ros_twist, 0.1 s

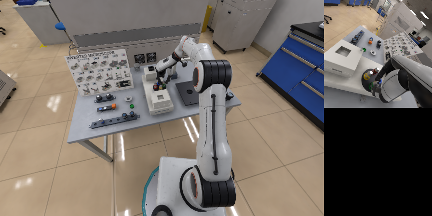R 702 210 838, 0 0 -100, -8 100 0, 10, tips 21 43 176, 22 86 178, 10 64 99, -14 59 88, -31 57 79. Base. Camera 16 163 1435, 59 5 -80, 9 -100 0

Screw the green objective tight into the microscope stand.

twist: {linear: {x: 0.000, y: 0.000, z: 0.000}, angular: {x: 0.00, y: 0.00, z: 0.00}}
gripper: {position: 0.014}
thumb: {thumb_x: -0.039, thumb_y: 0.011, thumb_z: -0.006}
index: {index_x: 0.046, index_y: -0.003, index_z: 0.002}
middle: {middle_x: 0.000, middle_y: 0.000, middle_z: 0.000}
ring: {ring_x: 0.000, ring_y: 0.000, ring_z: 0.000}
little: {little_x: 0.000, little_y: 0.000, little_z: 0.000}
cmd_vel: {linear: {x: 0.000, y: 0.000}, angular: {z: 0.00}}
